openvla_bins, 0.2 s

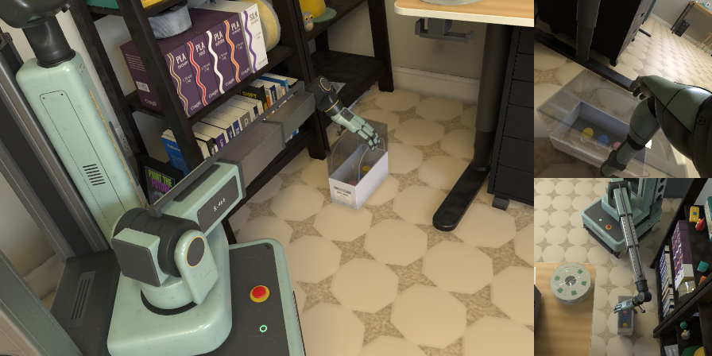R 315 -132 1605, 26 68 69, 76 29 -58, 96, tips 16 -27 115, 21 125 110, 4 121 116, -13 121 112. Camera 1161, -17 -77 -62

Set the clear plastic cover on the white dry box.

128 128 128 128 128 128 255 129 127 127 128 127 129 128 128 128 128 128 128
